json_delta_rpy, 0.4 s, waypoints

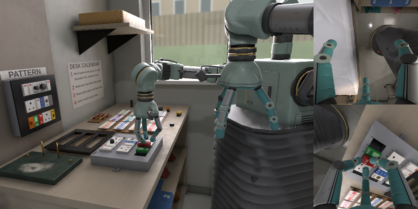R 524 -80 85, 0 0 -100, 87 -50 0, 22, tips 0 -18 147, 16 10 147, -17 10 147. L 360 222 228, 0 0 -100, 0 -100 0, 142, tips 0 82 147, 71 -41 147, -71 -41 147. Base. Camera 666 627 398, -24 -94 -24, -97 26 -3

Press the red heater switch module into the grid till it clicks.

{"right": {"position": {"x": 9.8, "y": -7.9, "z": 1.0}, "grip": 0.04, "thumb": {"thumb_x": 0.0, "thumb_y": 8.4, "thumb_z": 0.0}, "index": {"index_x": -7.5, "index_y": -4.8, "index_z": -0.1}, "middle": {"middle_x": 8.1, "middle_y": -4.8, "middle_z": 0.1}}, "left": {"position": {"x": 0.3, "y": 0.1, "z": -0.1}, "rotation": {"roll": 0.1, "pitch": 0.0, "yaw": 0.0}}}
